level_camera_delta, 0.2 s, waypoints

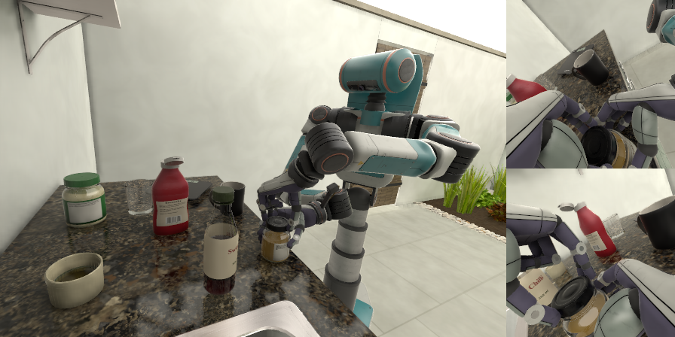R 76 307 509, -45 34 -82, -88 0 48, 60, tips 16 8 123, 21 84 123, 4 83 123, -13 82 120, -28 79 107. L 77 261 510, 0 100 0, 70 0 -71, 50, tips 17 -12 123, 24 -77 123, 6 -78 123, -8 -29 64, -17 -31 56. Camera 355, 2 26 96, 100 -7 0

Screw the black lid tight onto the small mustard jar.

R500501500500500500485t496517497i500492500m500489498r500496500l500500500 L497501500500500500485t496480496i499509499m500509498r500500499l500500501
